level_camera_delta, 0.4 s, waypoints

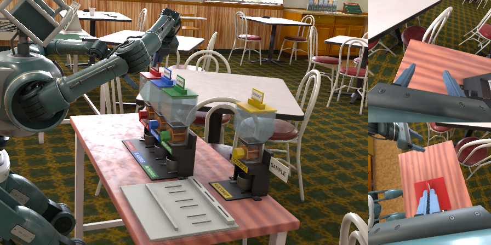R -79 335 1693, -20 86 47, 92 0 39, 3. L -194 481 1948, 65 70 28, 40 0 -92, 69. Base. Camera 667, 3 31 95, 100 -8 0

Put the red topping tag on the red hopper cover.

R500501500500500500527 L500500500 B500500500
